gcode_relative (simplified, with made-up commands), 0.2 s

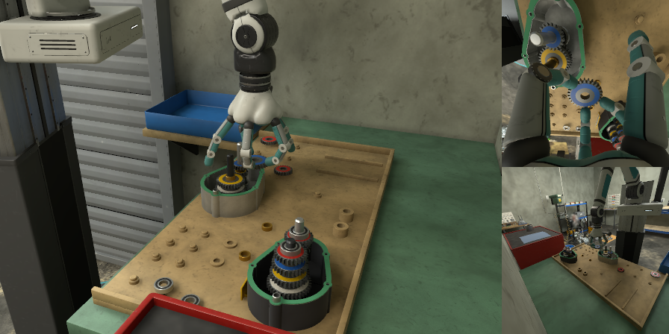R 483 -162 141, 1 0 -100, 41 -91 1, 48, tips 0 -32 137, 94 -30 143, 19 26 136, -19 26 137, -89 -29 145. Base. Camera 527 -1002 527, -6 90 -43, 100 6 0

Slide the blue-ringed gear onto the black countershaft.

G91 G1 X-30.0 Y25.5 Z16.4 A0.3 B-0.2 C7.2 S33.5
